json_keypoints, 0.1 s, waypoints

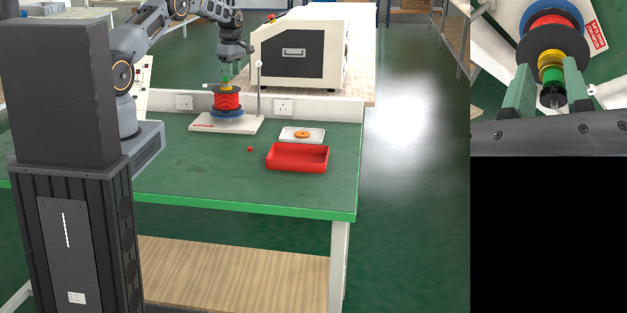R 636 -194 210, 1 0 -100, -91 41 0, 32. Base. Camera -1170 -646 651, 90 22 -38, 23 -97 -2
{"arm": {"points": [635.4, -193.9, 330.1, 659.9, -204.1, 210.2, 612.5, -182.9, 210.0]}, "base": [0.0, 0.0, 0.000]}

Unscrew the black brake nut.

{"arm": {"points": [648.7, -153.0, 329.8, 672.9, -163.1, 209.9, 625.6, -141.4, 209.8]}, "base": [0.1, 0.0, 0.000]}
